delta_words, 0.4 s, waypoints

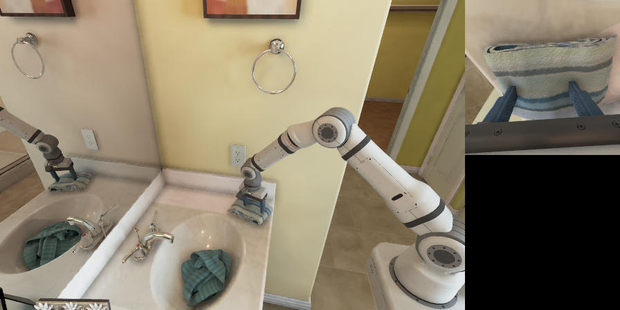R 95 770 850, 9 99 12, -84 1 55, 75. Camera 1694, 0 51 86, 100 0 0

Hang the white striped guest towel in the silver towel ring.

R down 6 tipaway 0 close 12
